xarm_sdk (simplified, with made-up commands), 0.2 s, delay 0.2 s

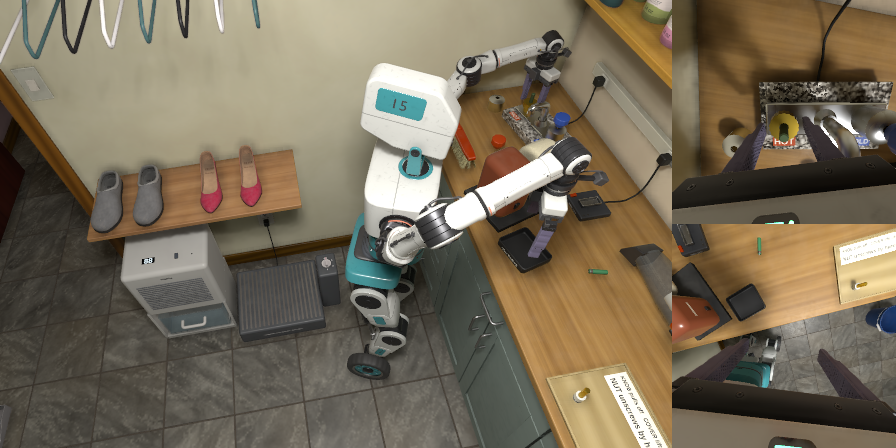R 386 -210 347, 0 0 -100, 0 -100 0, 128. L 462 629 94, 0 0 -100, 65 -76 0, 69. Base. Camera 104 -977 1310, -17 57 -80, 97 23 -5
right.set_servo_cartesian([386.4, -210.0, 346.9, 180.0, 0.0, 0.0])
right.set_gripper_position(850)
left.set_servo_cartesian([461.5, 628.7, 94.2, -179.8, 0.0, 40.6])
left.set_gripper_position(456)
base.move(0.0, 0.0, 0.0)

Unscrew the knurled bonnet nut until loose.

right.set_servo_cartesian([386.4, -210.5, 346.8, 180.0, 0.0, 0.0])
left.set_servo_cartesian([461.7, 628.8, 89.3, -179.9, -0.1, 40.2])
left.set_gripper_position(190)
